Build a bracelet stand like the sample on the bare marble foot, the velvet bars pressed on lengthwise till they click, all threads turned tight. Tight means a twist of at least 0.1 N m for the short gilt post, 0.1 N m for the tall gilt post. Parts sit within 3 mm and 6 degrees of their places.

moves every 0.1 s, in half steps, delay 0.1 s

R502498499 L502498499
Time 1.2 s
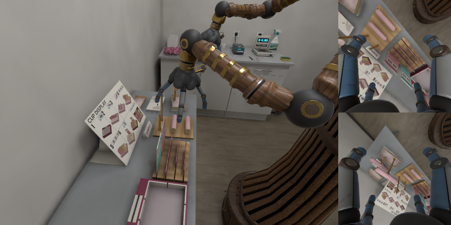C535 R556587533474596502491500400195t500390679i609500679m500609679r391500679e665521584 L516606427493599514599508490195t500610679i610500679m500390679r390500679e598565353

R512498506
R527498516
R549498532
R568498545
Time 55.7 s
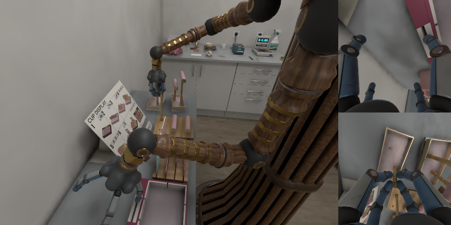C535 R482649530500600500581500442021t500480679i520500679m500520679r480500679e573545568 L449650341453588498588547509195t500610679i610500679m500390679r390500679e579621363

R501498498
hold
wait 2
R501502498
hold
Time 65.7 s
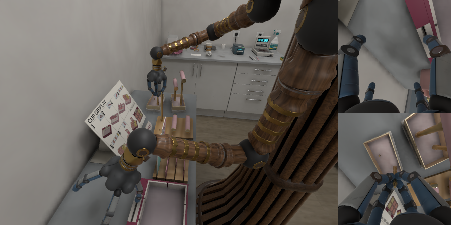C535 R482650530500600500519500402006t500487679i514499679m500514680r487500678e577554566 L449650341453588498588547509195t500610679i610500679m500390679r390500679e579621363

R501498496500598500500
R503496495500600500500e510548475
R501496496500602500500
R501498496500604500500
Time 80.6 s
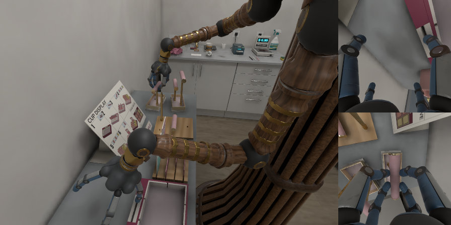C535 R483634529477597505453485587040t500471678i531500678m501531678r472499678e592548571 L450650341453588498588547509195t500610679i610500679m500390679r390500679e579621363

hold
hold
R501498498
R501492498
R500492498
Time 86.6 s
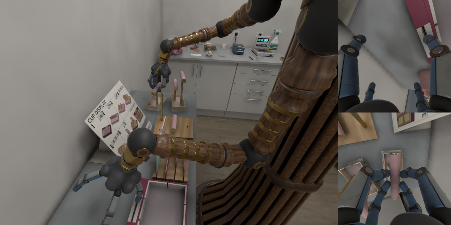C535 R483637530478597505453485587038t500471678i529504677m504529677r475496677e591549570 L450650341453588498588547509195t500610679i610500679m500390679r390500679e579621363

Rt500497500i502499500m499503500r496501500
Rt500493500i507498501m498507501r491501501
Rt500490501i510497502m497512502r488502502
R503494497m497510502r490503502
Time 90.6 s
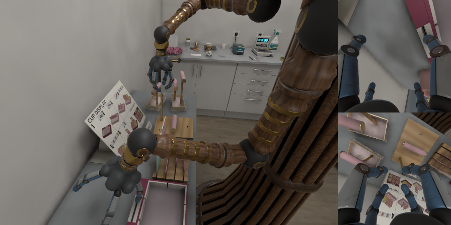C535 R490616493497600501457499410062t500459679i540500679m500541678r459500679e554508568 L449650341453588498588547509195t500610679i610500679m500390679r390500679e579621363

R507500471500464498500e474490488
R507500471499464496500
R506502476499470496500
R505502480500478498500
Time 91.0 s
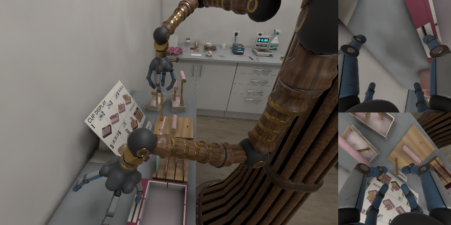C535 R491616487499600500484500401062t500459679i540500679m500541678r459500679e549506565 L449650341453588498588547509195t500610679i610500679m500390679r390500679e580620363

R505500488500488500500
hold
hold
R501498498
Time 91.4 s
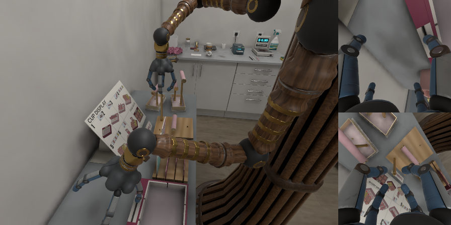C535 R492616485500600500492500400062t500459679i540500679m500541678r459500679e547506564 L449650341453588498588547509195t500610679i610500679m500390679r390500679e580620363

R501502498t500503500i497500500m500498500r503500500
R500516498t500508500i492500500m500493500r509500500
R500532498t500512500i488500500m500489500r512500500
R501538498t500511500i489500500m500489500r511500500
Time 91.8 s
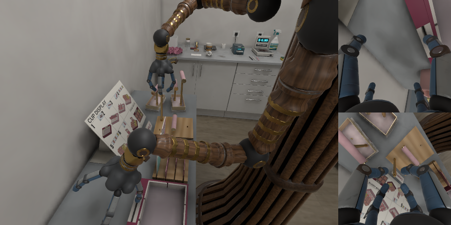C535 R491619485500600500491500400052t500465679i536500679m500537679r464500679e547507564 L450650341453588498588547509195t500610679i610500679m500390679r390500679e580620363

R501538498t500505500i495500500m500496500r506500500
R503538497t500503500i497500500m500496500r503500500e488522493
R503536497502500500500t500503499i495500498m500495499r506500498
R501520498t500501500i498500500m500498500r501500500
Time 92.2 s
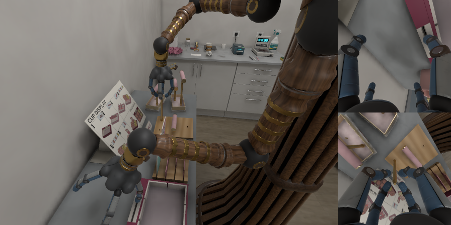C535 R492629485500600500491500400036t500473679i528500679m500529679r473500679e545513563 L450650341453588498588547509195t500610679i610500679m500390679r390500679e579621363

R501504498m500499500
Ri501500501
Rr499500500
Rt500503500i497500500m500498500r503500500
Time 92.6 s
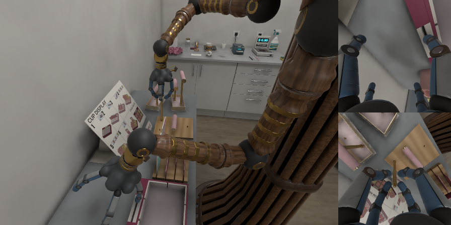C535 R492630485500600500491500400033t500474679i526500679m500527678r474500679e544515563 L449650341453588498588547509195t500610679i610500679m500390679r390500679e579621363

Rt500505500i495500500m500496500r505500500
Rt500505500i494500500r505500500
Rt500505500i494500500m500496500r506500500
Rt500505500i494500500m500496500r506500500
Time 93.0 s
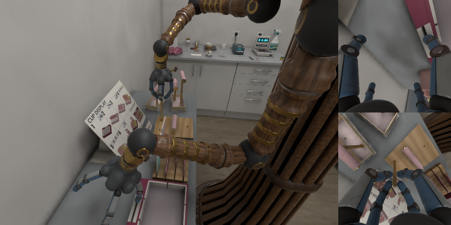C535 R492630485500600500491500400025t500479679i522500679m500523679r478500679e544515563 L449650341453588498588547509195t500610679i610500679m500390679r390500679e579621363

Rt500505500i494500500m500496501r506500500
Rt500505500i494500499m500495500r506500499
Rt500505500i494500499m500495500r506500499
Rt500505500i494500500m500494500r506500500
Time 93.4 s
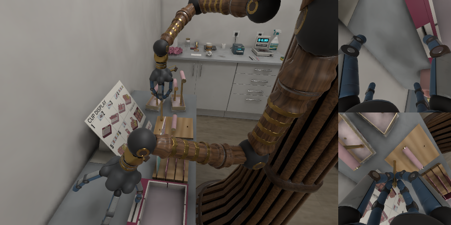C535 R492630485500600500491500400014t500485679i515500679m500519679r485500679e544515563 L449650341453588498588547509195t500610679i610500679m500390679r390500679e579621363

Rt500500499i499500500m500494500r501500500
Rt500501499i497500498m500498499r503500498
Rt500508496i488500493m500491494r511500493
R501496498t500514493i480500489m500484490r519500489
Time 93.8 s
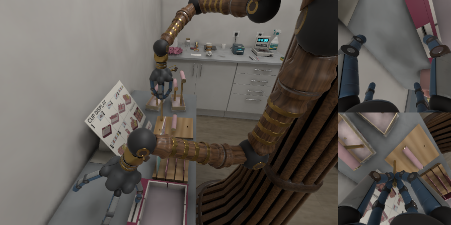C535 R492630485500600500491500400010t500485679i515500680m500515680r485500680e544515563 L449650341453588498588547509195t500610679i610500679m500390679r390500679e579621363

R501482498t500517490i475500484m500478486r524500485
R500466498500498500500r524499485
R488466503500494500500t500515491
R476474510500488500500
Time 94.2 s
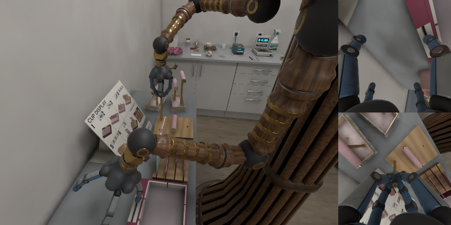C535 R491626486500600500493500400007t500488678i513500679m500515679r487500679e545512563 L449650341453588498588547509195t500610679i610500679m500390679r390500679e579621363

R456478523500478500500
R439474538500470500500
R437472546500466500500e493474496
R444472551500464500500e498472499
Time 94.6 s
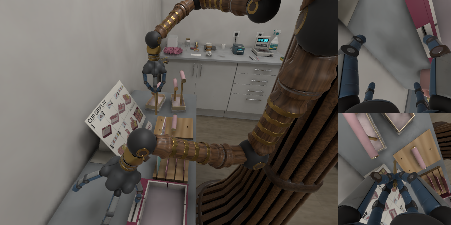C535 R480621492501600500511500401007t500488679i513500679m500515679r487500679e544508562 L449650341453588498588547509195t500610679i610500679m500390679r390500679e579621363

R452472555500464502500e500480498
R459474558500464502500e504488501
R467478560500462502500e512492505
R475478564500462502500e514490507
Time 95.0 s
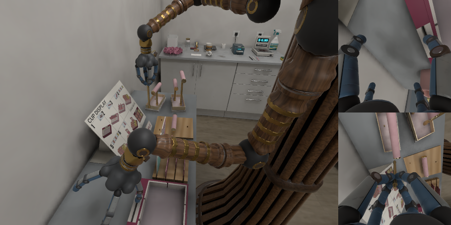C535 R469615505500600500539500408007t500488679i513500679m500515679r487500679e544503563 L449650341453588498588547509195t500610679i610500679m500390679r390500679e579621363

R484480568500464502500
R490484570500464502500
R501488572500464502500
R509488572502464501500e530496513
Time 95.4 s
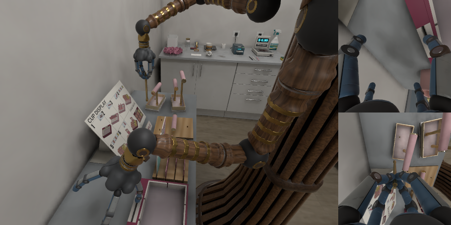C535 R465612521500600499563500422007t500488679i513500679m500515679r487500679e550501565 L449650341453588498588547509195t500610679i610500679m500390679r390500679e579621363

R518492574502464500500e534494514
R526494574502464500500e539496515
R536498571500464500500e550500519
R542498570500466502500e552504518
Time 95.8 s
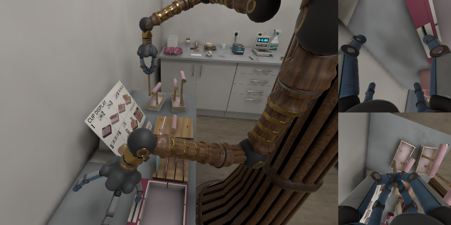C535 R469611538500600500582500443007t500488679i513500679m500515679r487500679e559500569 L449650341453588498588547509195t500610679i610500679m500390679r390500679e579621363

R541500556500472502500e540504513
R532502537502482500500
R518500516502490500500
hold
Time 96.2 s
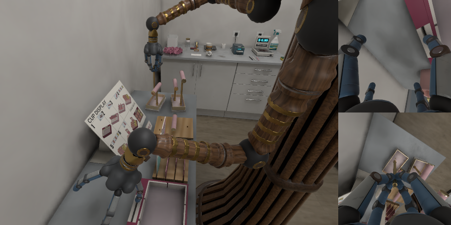C535 R477612549499600500591500459007t500488679i513500679m500515679r487500679e570500573 L450650341453588498588547509195t500610679i610500679m500390679r390500679e579621363

R501496498
hold
hold
hold
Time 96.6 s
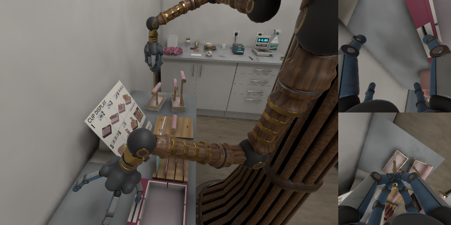C535 R476612549499600500592501460007t500488679i513500679m500515679r487500679e570500573 L449650341453588498588547509195t500610679i610500679m500390679r390500679e579621363

hold
R503496497
hold
hold
R501516498
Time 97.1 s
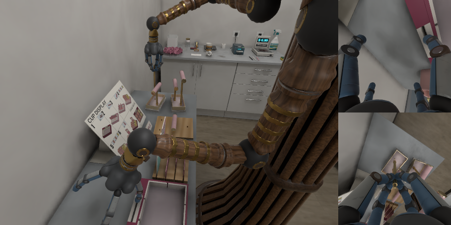C535 R477611550499600500592501460007t500488679i513500679m500515679r487500679e571500573 L449650341453588498588547509195t500610679i610500679m500390679r390500679e579621363

R503536497
R503542495
R501538498500500500500e485526498
R501532498e487518497
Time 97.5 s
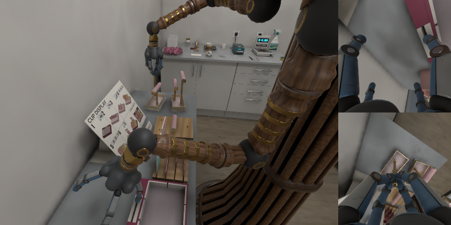C535 R477619549500600500592500460007t500488679i513500679m500515679r487500679e570505573 L449650341453588498588547509195t500610679i610500679m500390679r390500679e579621363

R501520496 Le496500493
R503508495
hold
hold
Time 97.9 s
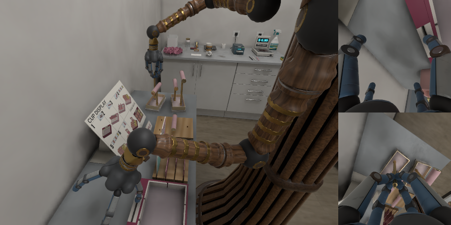C535 R477624549500600500592500460007t500488679i513500679m500515679r487500679e568507573 L449650341453588498588547509195t500610679i610500679m500390679r390500679e579621363

hold
hold
Rt500514492i476498485m499478486r524500485
R500496498
hold
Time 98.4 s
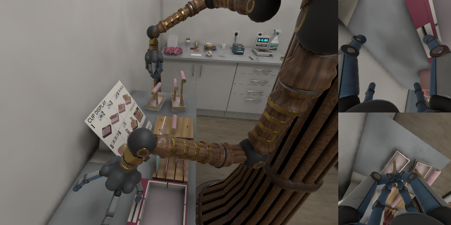C535 R477624549500600500592500460007t500488679i513500679m500515679r487500679e568507573 L449650341453588498588547509195t500610679i610500679m500390679r390500679e579621363

hold
hold
R501500498
R500502500
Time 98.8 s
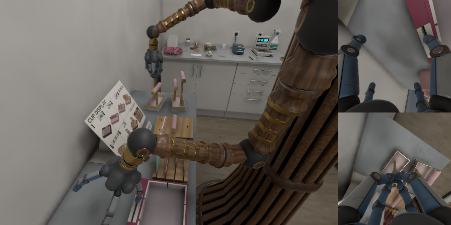C535 R477624549500600500592500460007t500488679i513500679m500514678r487500679e568507573 L449650341453588498588547509195t500610679i610500679m500390679r390500679e579621363

R502504500
R501504498
R501504498
R501506498
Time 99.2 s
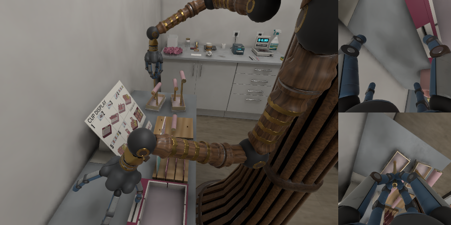C535 R476625550500600500592500460007t500488679i513500679m500514678r487500679e568508573 L449650341453588498588547509195t500610679i610500679m500390679r390500679e579621363

R503508497
R503508495
hold
hold
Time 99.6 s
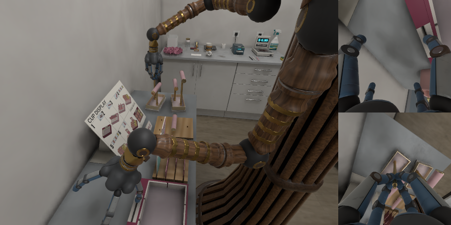C535 R477627549500600500592500460007t500488679i513500679m500514678r487500679e567509573 L450650341453588498588547509195t500610679i610500679m500390679r390500679e579621363

hold
R503502495500506498500
R503502495500540498500
R503500495500574500500e496508499
R503500495500590500500
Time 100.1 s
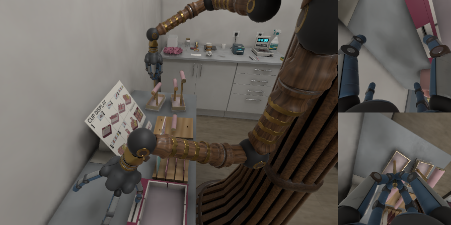C535 R477627549500600500586500448007t500488679i513500679m500514678r487500679e567510573 L449650341453588498588547509195t500610679i610500679m500390679r390500679e579621363

R503502495500594500500e496506499
R503502495500594500500
R503500495500592500500e496506499
R501500496500592498500
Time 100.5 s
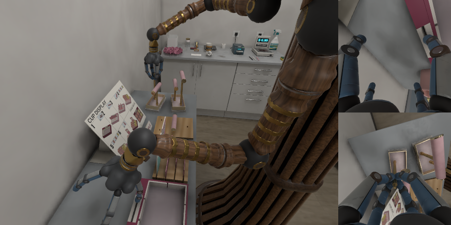C535 R477627549500600500532500405007t500488679i513500679m500514678r487500679e568510573 L450650341453588498588547509195t500610679i610500679m500390679r390500679e579621363

R501500494500594498500e493510498
R501500494500594500500 Le497496497
R501502496500592500500e500508500
R501500496500592500500t499515491i476500485m499479487r523499486 Le496506493
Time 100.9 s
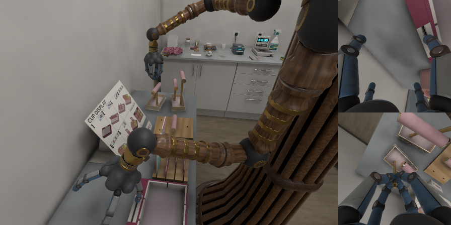C535 R477627549500600500463500407007t500488679i513499679m501514678r487500679e568511573 L449650341453588498588547509195t500610679i610500679m500390679r390500679e579620363

R501500496500594500500
R501502496500594500500e498510499
R501500496500592500500 Le497500497
R499500496500592500500e496510499
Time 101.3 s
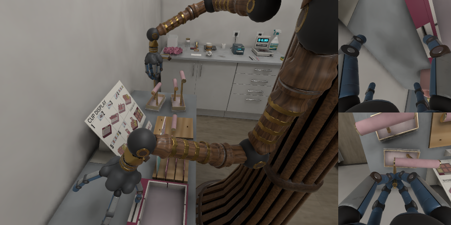C535 R477627549500600500411500454007t500488679i513500679m500514678r487500679e568512573 L449650341453588498588547509195t500610679i610500679m500390679r390500679e580620363

R501500496500594500500 Le496506493
R499500496500594500500
R499500496500592500500
R501500496500592500500e498510499
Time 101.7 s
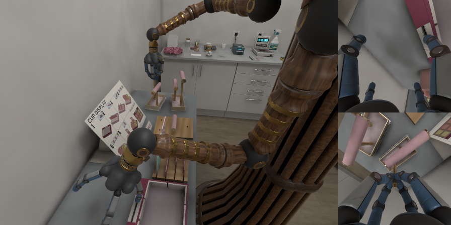C535 R477627549501600500403501524007t500488679i513500679m500514678r487500679e569513573 L449650341453588498588547509195t500610679i610500679m500390679r390500679e579621363

R501500498500592502500 Le497502495
R501500498500592502500e500508500
R501500498500592500500
R500500498500592500500e498514499
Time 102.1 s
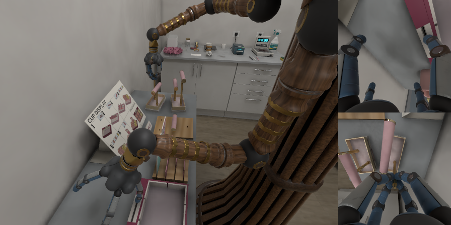C535 R477627549500600500442500582007t500488679i513500679m500514678r487500679e570515573 L450650341453588498588547509195t500610679i610500679m500390679r390500679e579621363

R501500498500592500500
R501500498500592500500e498512499
R501500498500592500500
R501500498502592500500e512544499
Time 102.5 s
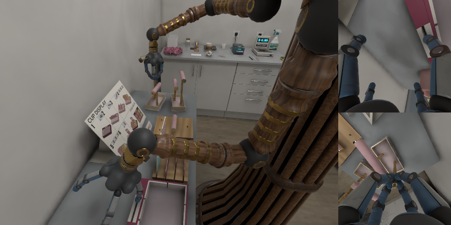C535 R477627549500600499510501600007t500488679i513500679m500514678r487500679e570517573 L450650341453588498588547509195t500610679i610500679m500390679r390500679e579621363

R503500497502592500500
R503500497500592500500
R501500498500582500500e501520498
R503500497502548500500
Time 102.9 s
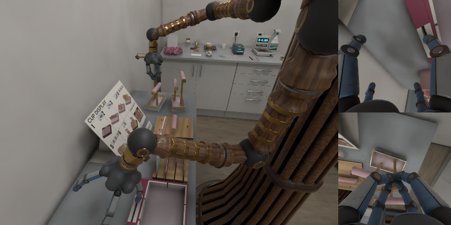C535 R476627549500600499572500569007t500488679i513500679m500514678r487500679e573525573 L449650341453588498588547509195t500610679i610500679m500390679r390500679e579621363

hold
hold
Rt499514492i477500486m499480488r523499486
R503500497500496500500t500507496i489500494m500490495r511500494
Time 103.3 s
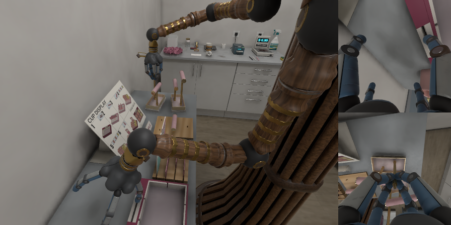C535 R477627549500600500586500552007t500488679i513500679m500514678r487500679e573525573 L449650341453588498588547509195t500610679i610500679m500390679r390500679e579621363

R503500497500494500500t500499500i499500500m500499500r500500501
R503500497500488500500i501500500m500501500r499500500
R503500497500476500500t500499500i501500500m500502500r498500500
R501500498500452500500t500498499i502500499m500502499r498500499e494494499
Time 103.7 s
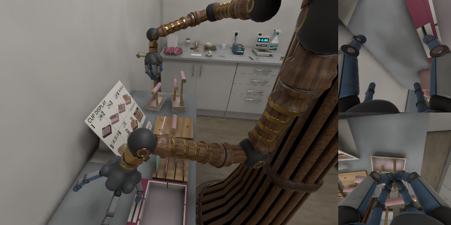C535 R477627549500600500582500557010t500486679i515500680m500516679r485500680e573525573 L450650341453588498588547509195t500610679i610500679m500390679r390500679e579621363

R501500498500428500500t500497499i503500499m500503499r497500499
R503498497500414500500t500494500i506500499m500506500r495500500e492486500
R503496497500408500500i505500500m500504501r496500500
R501496498500406500500i503500500m500501501e489488498
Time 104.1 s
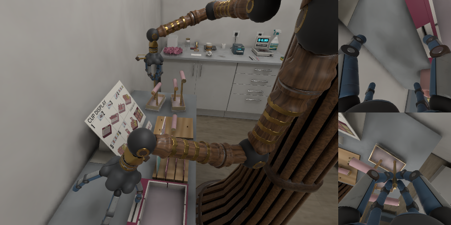C535 R477628549500600500538500592019t500481679i519500679m500520678r481500679e572523573 L449650341453588498588547509195t500610679i610500679m500390679r390500679e579621363

R501498498500406500500
R501498498498406500500e489488499
R501498498498406500500
R501496498500404500500
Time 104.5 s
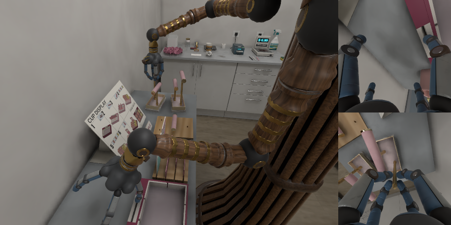C535 R477628549500600499467501594021t500479679i521500679m500520679r479500679e571520573 L449650341453588498588547509195t500610679i610500679m500390679r390500679e579621363

R501496498500404500500e489488499
R501496498500406500500
R501498498500406500500e491494498
R503498497500406500500
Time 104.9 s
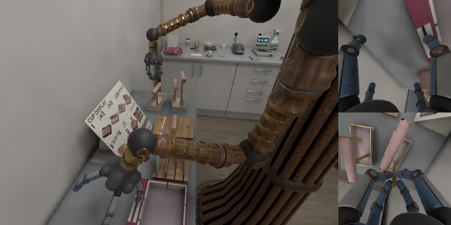C535 R477627549501600500412501548021t500479679i521500679m500520679r479500679e570518573 L449650341453588498588547509195t500610679i610500679m500390679r390500679e579621363

R503498497500406502500e496494499
R501498498500406500500
R501498498500406500500e491494498
R501498498500406500500
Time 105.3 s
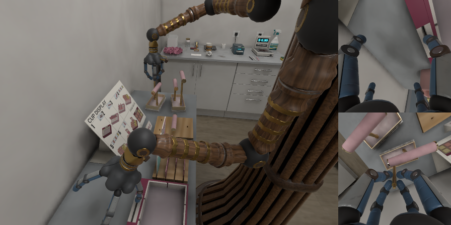C535 R477627549500600500403500477021t500479679i521500679m500520679r479500679e570516573 L450650341453588498588547509195t500610679i610500679m500390679r390500679e579621363

R501496498500406500500e491494498
R501496498500406500500
R501498498500406500500e496494499
R503498497500406500500
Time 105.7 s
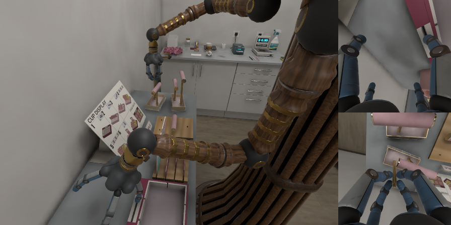C535 R477627549500600500443500418021t500479679i521500679m500520679r479500679e569514573 L449650341453588498588547509195t500610679i610500679m500390679r390500679e579621363

R501498498500404500500e496494499
R501498498500404500500 Le497498495
R501496498500406500500
R501496498500406502500e496496499
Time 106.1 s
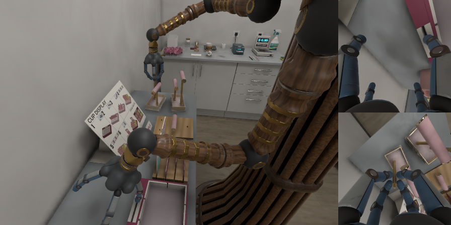C535 R477627549501600500513500401021t500479679i521500679m500520679r479500679e568513573 L449650341453588498588547509195t500610679i610500679m500390679r390500679e579621363

R503498497500406502500
R501496498500406500500e496496499
R501498498500406500500 Le496498493
R501498498500406500500
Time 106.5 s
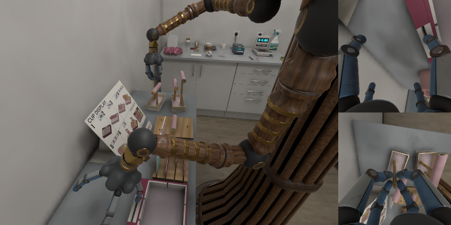C535 R477627549500600500576500435021t500479679i521500679m500520679r479500679e568512573 L450650341453588498588547509195t500610679i610500679m500390679r390500679e579621363

R503498497500406500500
R503500497500424500500e500502500
R502496500500462502500
R501496498
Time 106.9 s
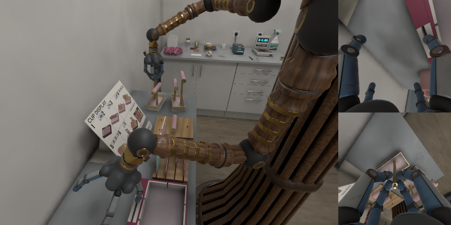C535 R477628549500600500600500491021t500479679i521500679m500520679r479500679e567511573 L450650341453588498588547509195t500610679i610500679m500390679r390500679e579621363

hold
hold
Rt500505500i495500500m500494500r506500500
hold
R501498498500502500500t500505500i495500500m500494500r506500500
